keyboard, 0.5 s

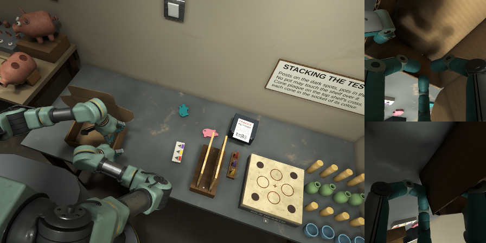R -245 1000 462, 23 86 46, 13 -50 86, 7, tips 0 -8 131, 16 9 131, -8 1 130. L -256 953 546, 11 98 18, -82 -1 57, 19, tips 0 18 133, 15 -8 133, -14 -11 132. Base. Camera 1034, 5 84 55, 100 -6 0

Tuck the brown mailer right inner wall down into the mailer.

R> x6 thumb 0 1 -1 index -1 -1 -1 middle 1 0 -1 L> d1 f9 w4 e1 middle -1 2 0
